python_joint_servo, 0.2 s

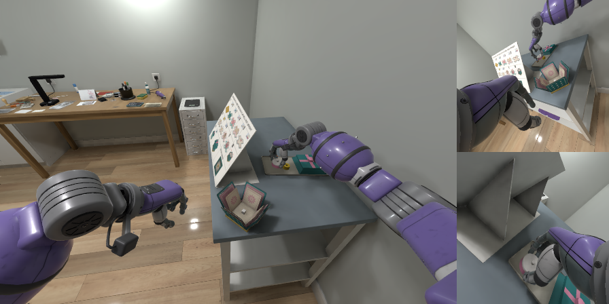R joints 67 50 -30 71 53 -59 5, 618 -414 81, 0 -1 -100, 100 -1 0, 37, tips 15 20 124, 25 72 125, 5 73 125, -10 42 56. L joints 73 38 -52 127 51 -75 21, 434 14 168, 6 -7 -100, -62 78 -9, 11, tips 15 -28 124, 15 -65 126, 7 -43 74, -10 -40 66. Torso joints 426. Base. Camera 170 -29 543, 76 -27 -60, -34 -94 0
right.servo_j([1.168, 0.866, -0.526, 1.243, 0.923, -1.023, 0.085])
right.gripper.move(0.037)
right.move_thumb(0.015, 0.020, 0.124)
right.move_index(0.025, 0.072, 0.125)
right.move_middle(0.005, 0.073, 0.125)
right.move_ring(-0.010, 0.042, 0.056)
left.servo_j([1.273, 0.659, -0.914, 2.225, 0.897, -1.311, 0.360])
left.gripper.move(0.011)
left.move_thumb(0.015, -0.028, 0.124)
left.move_index(0.015, -0.065, 0.126)
left.move_middle(0.007, -0.043, 0.074)
left.move_ring(-0.010, -0.040, 0.066)
torso.move(0.426)
base.move(0.000, 0.000, 0.000)

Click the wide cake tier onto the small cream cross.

right.servo_j([1.114, 0.931, -0.501, 1.365, 1.067, -1.053, -0.050])
right.gripper.move(0.023)
right.move_thumb(0.018, 0.056, 0.112)
right.move_index(0.022, 0.053, 0.120)
right.move_middle(0.006, 0.055, 0.119)
right.move_ring(-0.010, 0.041, 0.057)
left.servo_j([1.273, 0.659, -0.914, 2.226, 0.896, -1.312, 0.360])
left.move_index(0.015, -0.065, 0.125)
left.move_ring(-0.010, -0.040, 0.065)
